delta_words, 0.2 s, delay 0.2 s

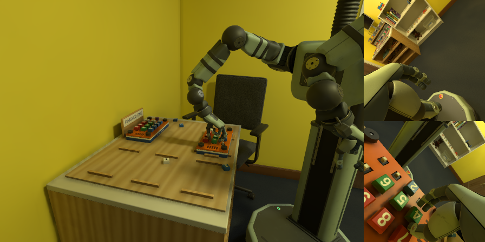R 143 371 825, -5 100 2, 95 5 -31, 31, tips 12 16 104, 20 60 105, 5 61 105, -8 35 49. L 422 282 458, -1 100 0, -100 -1 3, 35, tips 12 -15 104, 20 -63 105, 6 -63 105, -9 -34 56. Base. Camera 433, 0 33 94, 100 0 0

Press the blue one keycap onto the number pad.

R right 1 up 21 near 17 tipnear 1 ccw 2 open 2t500500501i500501500m500501501r500499505 L right 0 open 1t500500500i500500500m500500500r500500500 B500500500
